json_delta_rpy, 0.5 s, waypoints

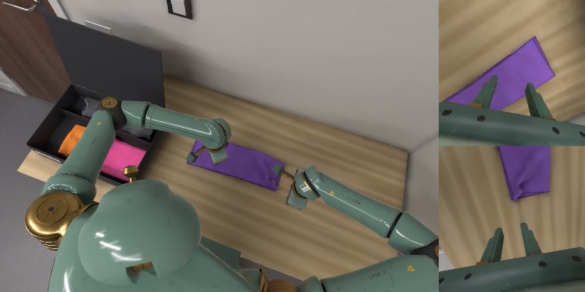R 402 -243 929, 15 4 -99, 99 -1 15, 32. L 445 46 894, 8 6 -99, 69 71 10, 51. Base. Camera 76 -100 1838, 39 13 -91, 36 -93 2

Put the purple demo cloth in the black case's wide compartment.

{"right": {"position": {"x": -3.5, "y": -36.0, "z": 32.1}, "rotation": {"roll": -0.2, "pitch": 0.4, "yaw": -0.1}, "grip": 0.30}, "left": {"position": {"x": 15.6, "y": -31.4, "z": -4.6}, "rotation": {"roll": -2.0, "pitch": 1.7, "yaw": 18.3}, "grip": 0.55}, "base": {"forward": 0.0, "left": -0.6, "turn_left": 0.0}}
